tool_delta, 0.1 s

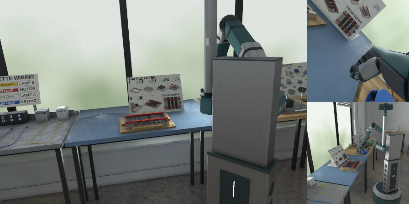R 331 494 1548, 0 100 1, -21 -1 98, 12, tips 15 29 124, 15 67 125, 7 43 67. Base. Camera 573, -2 27 96, 100 6 0

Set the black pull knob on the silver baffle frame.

R534503471500500493488t500510498i501491498m500500498 B500500500
